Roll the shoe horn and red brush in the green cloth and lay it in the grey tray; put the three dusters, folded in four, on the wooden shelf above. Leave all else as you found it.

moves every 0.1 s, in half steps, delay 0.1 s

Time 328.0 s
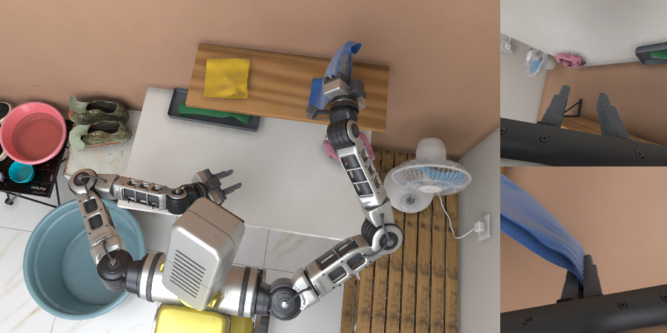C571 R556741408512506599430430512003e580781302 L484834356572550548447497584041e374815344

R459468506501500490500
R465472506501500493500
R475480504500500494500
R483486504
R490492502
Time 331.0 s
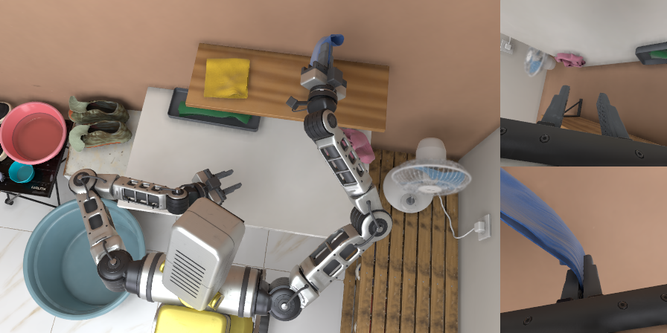C571 R543735410512505599425435512003e572775310 L484834356572550548447497584041e374815344

R468516509
R465516509
R462516509
R462516509
R462518509
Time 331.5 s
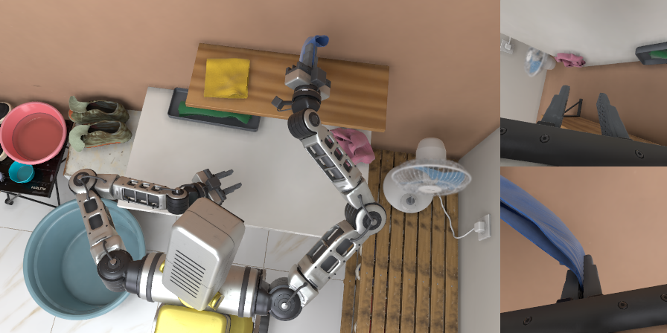C571 R534739413512505599425435512003e569775313 L484834356572550548447497584041e374815344

R462518509
R464520507
R463520505
R465522503
R466524504
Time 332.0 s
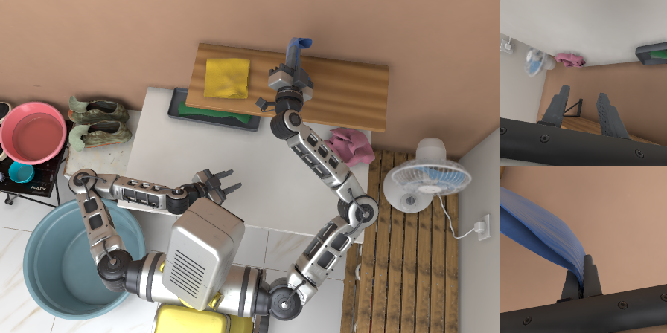C571 R524744415512505599425435512003e565776317 L484834356572550548447497584041e374815344

R471526506
R471528506499498501500
R472530504499498504500
R473530503500498506500
R473532503500498508500
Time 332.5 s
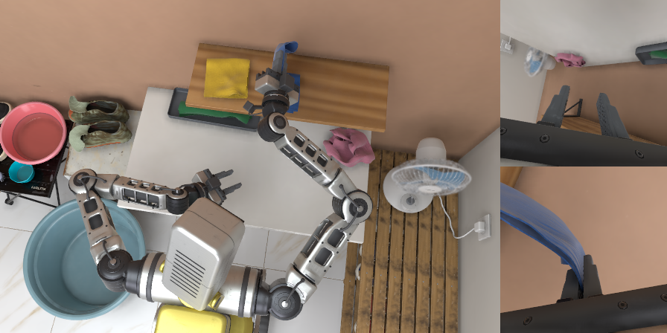C571 R516751416511506599426434512003e562778321 L484834356572550548447497584041e374815344

R473534503499500510500
R476536503498500509500
R479534502499498507500
R480536504498498509500
R480536504496500507500
